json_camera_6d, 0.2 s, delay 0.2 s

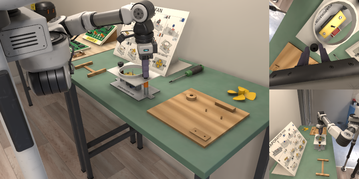R 41 -67 923, 6 87 48, -7 -48 88, 30. Base. Camera 483, -6 -87 -48
{"arm": {"position": [0.041, -0.067, 0.923], "rotation": [-0.996, 0.086, -0.034, -0.071, -0.478, 0.876], "gripper": 0.030}, "base": [0.000, 0.000, 0.000]}

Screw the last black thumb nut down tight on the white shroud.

{"arm": {"position": [0.042, -0.066, 0.923], "rotation": [-0.989, 0.117, -0.089, -0.134, -0.472, 0.871], "gripper": 0.039}, "base": [0.000, 0.000, 0.000]}
